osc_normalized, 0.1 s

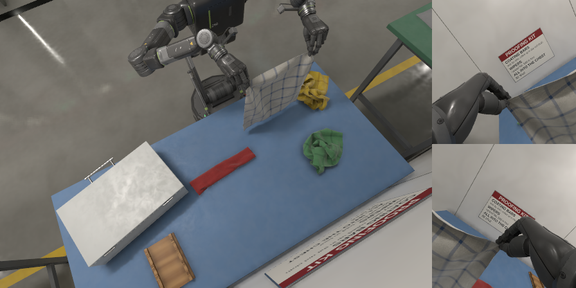R 570 -148 1226, 55 17 -82, 81 12 57, 0, tips 14 44 124, 26 47 125, 6 49 126, -10 43 56, -22 42 51. L 568 159 1227, 55 -16 -82, -82 10 -57, 0, tips 15 -43 124, 24 -47 125, 6 -47 125, -10 -43 56, -22 -42 51. Base. Camera 1041 -473 2019, -36 13 -92, 47 88 -6

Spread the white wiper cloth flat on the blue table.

[0.000, -0.006, -0.001, 0.000, 0.000, 0.000, 1.00, 0.000, 0.000, 0.000, 0.000, 0.000, 0.000, 0.000, 0.000, 0.000, 0.000, 0.000, 0.000, 0.000, 0.000, 0.000, 0.000, -0.006, 0.001, 0.000, 0.000, 0.000, 1.00, 0.000, 0.000, 0.000, 0.000, 0.000, 0.000, 0.000, 0.000, 0.000, 0.000, 0.000, 0.000, 0.000, 0.000, 0.000, 0.000, -0.003, 0.000]
